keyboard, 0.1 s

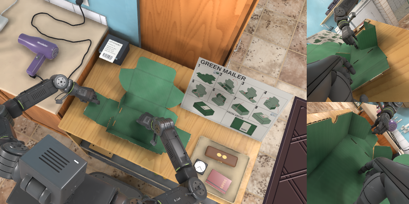R -15 1438 424, 4 99 11, -85 -2 53, 56, tips 14 -9 102, 13 82 105, 5 36 62, -8 34 55, -18 33 50. L -273 1418 528, 21 98 -5, -95 22 23, 31, tips 14 -9 91, 13 -69 91, 5 -37 62, -8 -34 55, -18 -33 50. Base. Camera 2230, 2 94 35, 100 -2 0

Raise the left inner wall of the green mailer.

R> x4 L> f5 x1
